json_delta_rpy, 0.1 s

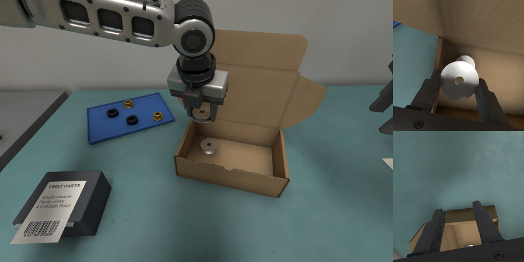R 426 -237 223, 17 -1 -99, -98 3 -17, 41. L 474 83 142, 31 -3 -95, -11 -99 -1, 48. Base. Head 12 42. Camera 122 18 407, 73 16 -67, 21 -98 0

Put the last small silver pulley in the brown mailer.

{"left": {"position": {"x": -3.0, "y": -29.1, "z": -1.4}, "rotation": {"roll": 0.1, "pitch": -0.1, "yaw": 0.7}, "grip": 0.34}}
